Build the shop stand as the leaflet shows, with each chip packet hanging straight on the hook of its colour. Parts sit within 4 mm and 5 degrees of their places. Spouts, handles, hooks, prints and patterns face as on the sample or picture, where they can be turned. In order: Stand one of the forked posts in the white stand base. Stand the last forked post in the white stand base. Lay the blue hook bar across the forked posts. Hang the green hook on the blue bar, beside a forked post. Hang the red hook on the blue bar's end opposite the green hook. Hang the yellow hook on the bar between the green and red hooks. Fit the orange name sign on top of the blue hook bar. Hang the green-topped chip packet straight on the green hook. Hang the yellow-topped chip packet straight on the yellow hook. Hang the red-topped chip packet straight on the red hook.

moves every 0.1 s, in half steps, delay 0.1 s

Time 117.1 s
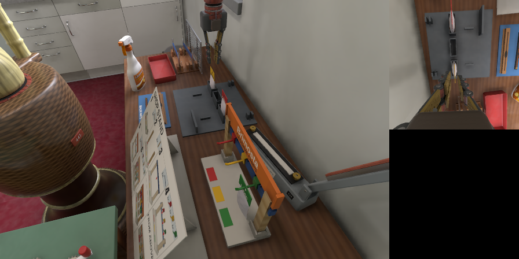C546 R512607457499600499402499481018e434479417

hold
hold
R498510498500498500500
R496524498
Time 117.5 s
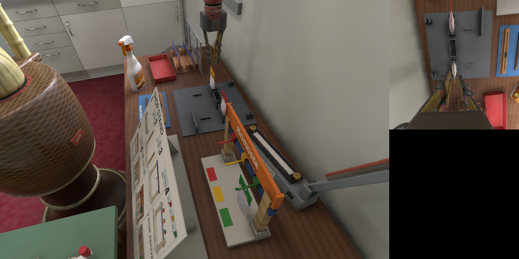C546 R511607456499600499402499481018e434479416

R496534496
R498532498
R498526498
R496518498
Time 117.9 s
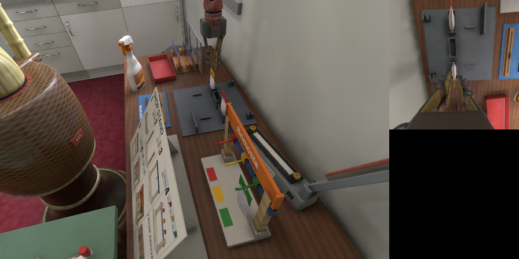C546 R511614456499600499402499480018e436482417

R498506498
hold
hold
R498496498500500500482
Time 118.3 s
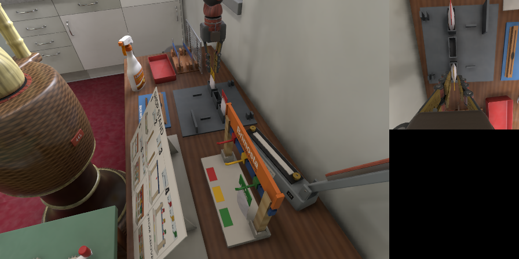C546 R511617456499600499402499480018e436484417

hold
hold
hold
hold
hold
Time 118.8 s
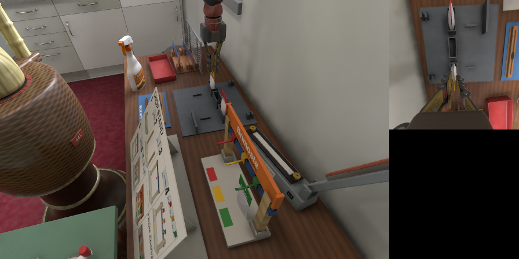C546 R511617456499600499402499480005e436484417

hold
hold
R498472500
R496448498
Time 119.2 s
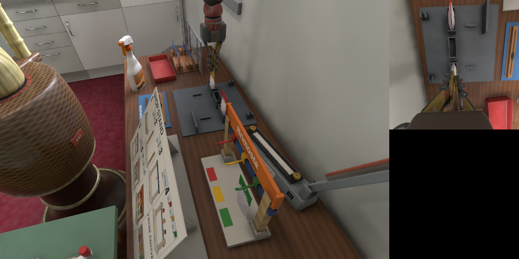C546 R511617456499600499402499480002e436484417

R496428498
R494424490500500500500
R489422470
R480426445
